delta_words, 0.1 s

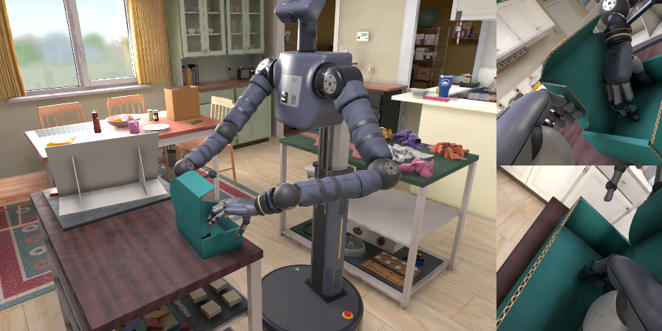R -181 633 1086, -4 100 -5, 48 -3 -88, 95, tips 13 -10 124, 21 101 126, 5 100 125, -13 101 122, -27 98 106. L -80 540 947, -46 88 11, 85 47 -22, 65, tips 15 -6 124, 20 -86 125, 4 -87 126, -12 -88 121, -27 -90 109. Base. Camera 1468, -1 34 94, 100 2 0

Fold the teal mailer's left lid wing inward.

R left 1 down 11 away 3 tipaway 1 close 3t502504501i500500500m499501501r500500500l499503498 L left 18 away 22 tipaway 1 ccw 7 tipleft 2 open 1t500500500i502498500m500500500r500500500l500500500
